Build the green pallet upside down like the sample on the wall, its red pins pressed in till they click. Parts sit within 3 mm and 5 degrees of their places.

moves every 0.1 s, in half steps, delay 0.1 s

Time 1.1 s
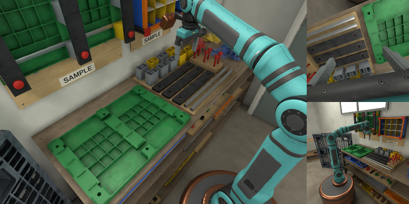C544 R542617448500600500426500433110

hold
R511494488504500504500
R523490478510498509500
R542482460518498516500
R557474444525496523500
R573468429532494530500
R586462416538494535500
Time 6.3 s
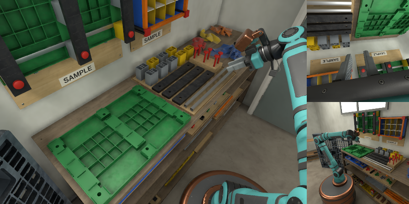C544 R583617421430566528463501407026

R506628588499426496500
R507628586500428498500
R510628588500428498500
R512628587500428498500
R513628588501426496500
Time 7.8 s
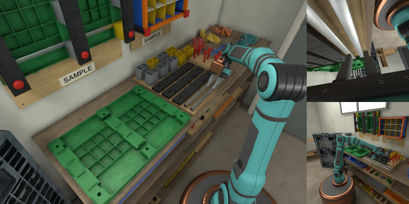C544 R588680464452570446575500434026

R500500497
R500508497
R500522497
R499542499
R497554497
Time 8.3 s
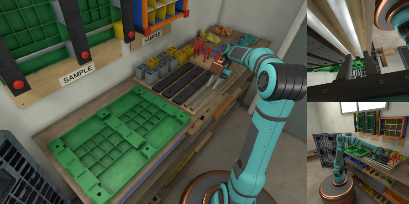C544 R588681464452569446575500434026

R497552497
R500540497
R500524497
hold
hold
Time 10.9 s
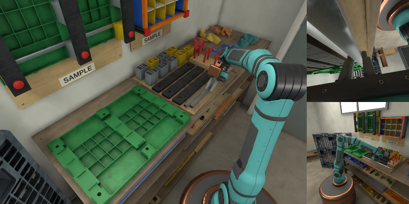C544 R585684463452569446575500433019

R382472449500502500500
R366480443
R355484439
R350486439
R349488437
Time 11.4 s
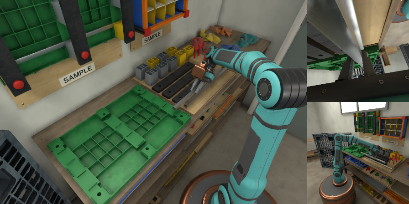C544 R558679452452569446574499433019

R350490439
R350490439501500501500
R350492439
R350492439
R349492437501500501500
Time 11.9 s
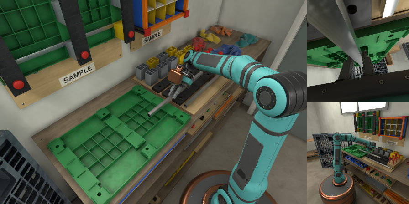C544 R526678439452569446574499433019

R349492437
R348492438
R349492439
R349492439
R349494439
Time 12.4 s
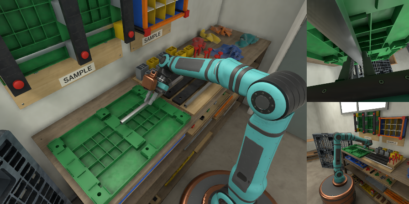C544 R493677426452569446575500433019

R349496439
R349498439
R350502438
R352510440
R353518441
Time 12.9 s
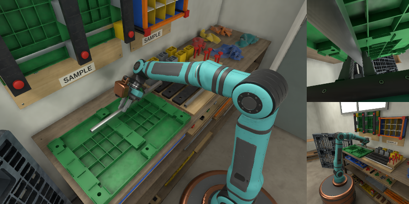C544 R460677413452569446575500433019

R366526446
R382530452
R413526465
R440520476
R468510488
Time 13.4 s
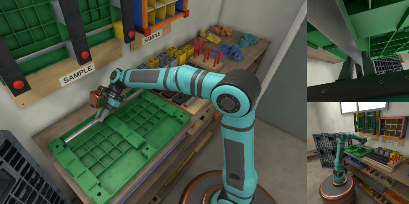C544 R434683403452569446574500433019

hold
hold
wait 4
R504496502
hold
R504496502
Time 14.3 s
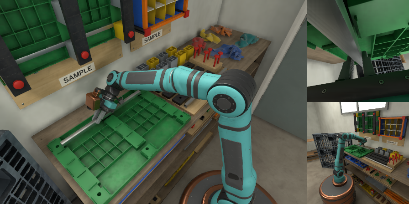C544 R431685402452569446574500433019

hold
R504496502501498499500
hold
hold
R503500500
R503504500501500499500
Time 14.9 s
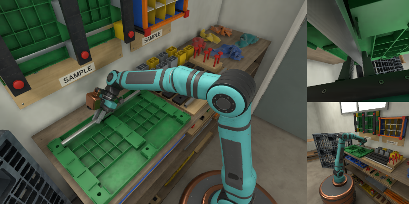C544 R431685402452569446575500434019

R503508500
R503510500
R503510500
R503510500
R503510500
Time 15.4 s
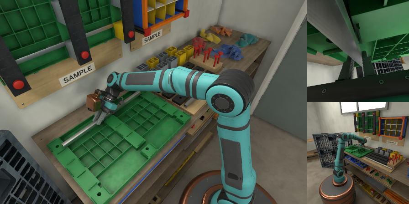C544 R431688402453569446575500434020

R503512500
R503512500
R503510500
R503512500
R503496500500500500500
R503496500501500499500
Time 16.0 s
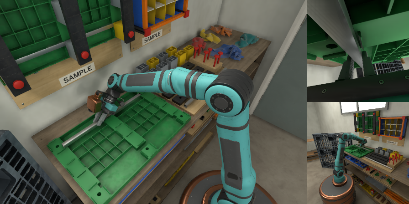C544 R432690402452569446575500434020

hold
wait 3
R503486500501500499500
R503478500
R503472500
R503474500
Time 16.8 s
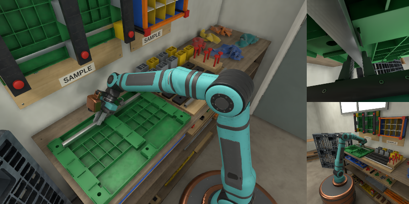C544 R432688402453570446575500434019

R503480500
hold
hold
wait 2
R503500500
R500504500
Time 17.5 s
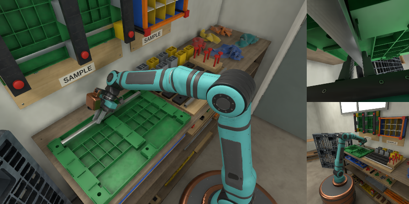C544 R432686402453570446575500434019

R500508500
R501508499
R503508500
R503510500
R503510500
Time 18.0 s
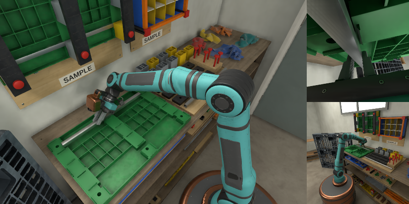C544 R431688402453570446575500434019

R503510500
R503510500
R503510500
R503516500
R503496500
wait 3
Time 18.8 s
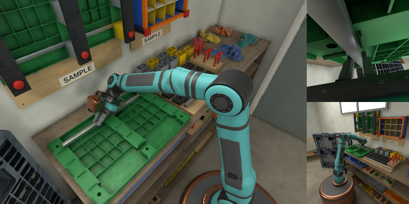C544 R431690402452569446575500434020

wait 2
R503488500
R503482500
R503474500
R503474500
R503480500
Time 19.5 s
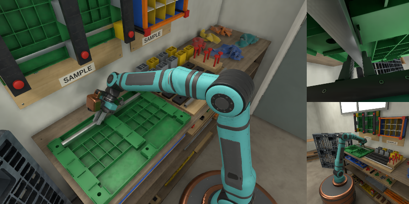C544 R431687402453570446575500434019

hold
hold
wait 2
R503500500
R503504500
R503508500
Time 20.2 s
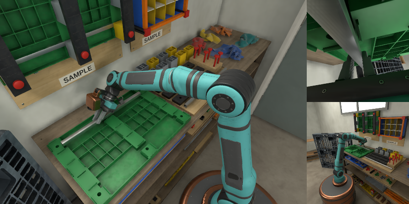C544 R431686402453570446575500434019

R503508500
R503510500
R503510500
R503510500
R503510500
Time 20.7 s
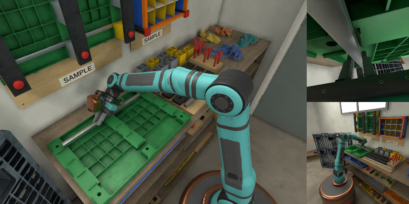C544 R431689402453570446575500434019

R503510500
R503512500
R503518500
R503496500
hold
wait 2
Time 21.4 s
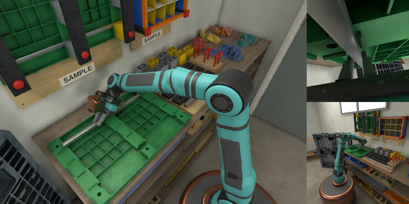C544 R432690402453570446575500434020

hold
hold
R503488500
R503480500
R503474500
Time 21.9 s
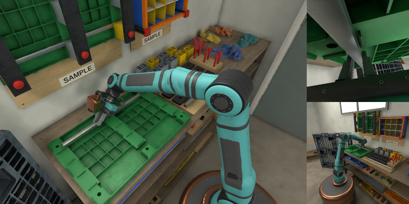C544 R432689402453570446575500434019

R503474500
R501480499
hold
hold
hold
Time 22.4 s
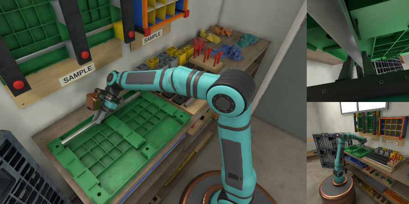C544 R431686402453570446575500434019

hold
R503500500
R501504501503500500500
R501508501
R503508500
R503508500
R503510500
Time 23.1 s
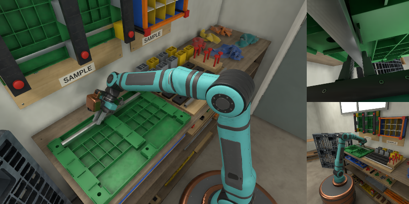C544 R431688402452570447575500434019

R503510500
R503510500
R503510500
R503512500
R503516500
R501496501
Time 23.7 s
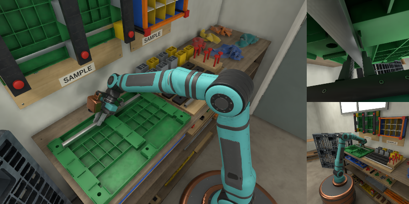C544 R431690402452569446575501434020

hold
hold
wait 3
R504490499
R504482499
R504476499
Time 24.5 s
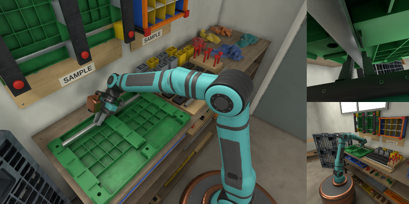C544 R431690402452570447575500434019

R503474500
hold
hold
R503494500
hold
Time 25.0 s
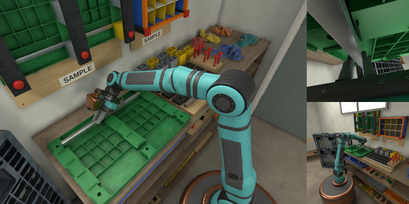C544 R431686402453570447575500434019

hold
R503498500
R503502500
R501506499
R503508497
R504510499
R503510500
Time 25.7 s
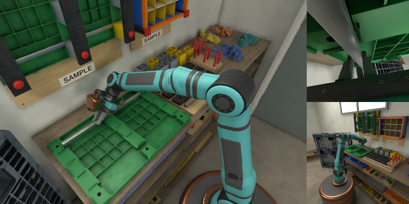C544 R431688402452570447575500434019

R503510500500500500500
R503510500
R503510500
R503512500
R503518500
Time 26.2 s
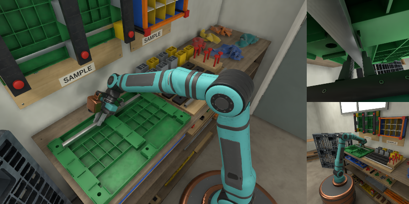C544 R432690402452570447575501434020

R501496501
hold
hold
hold
R503494497
hold
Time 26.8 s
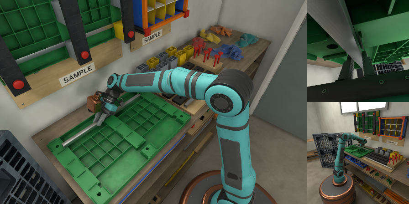C544 R431690402452570446575500434019

hold
R503490500
R503484500
R503478500
R503474500
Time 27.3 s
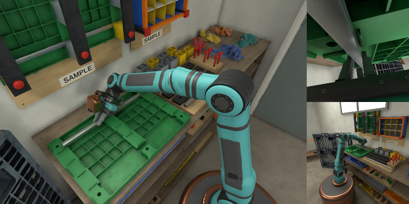C544 R431689402452570446575500434019

R503478500
hold
hold
hold
E500497
E500480
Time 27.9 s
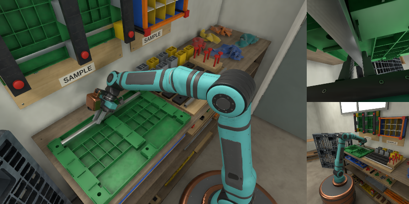C544 R431686402452570446575500434019

E500455
E500435
E500435
E500455
hold
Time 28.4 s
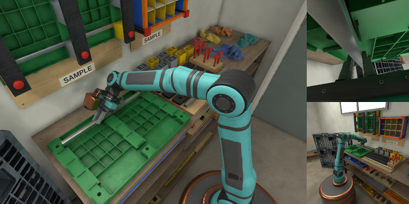C544 R432686402452570446575500434019

hold
hold
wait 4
R504498502
R505500503
R505504503
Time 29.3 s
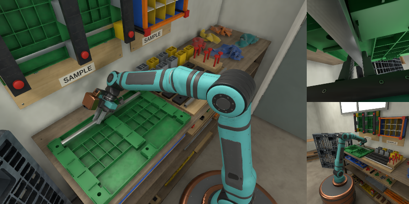C544 R432686402452570446575500434019

R504506502
R503508500
R503510500
R503510500
R503510500
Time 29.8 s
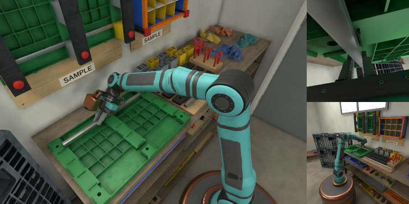C544 R432689402452570446575500434019

R503510500
R501510499
R501510499
R501510499
R503510500
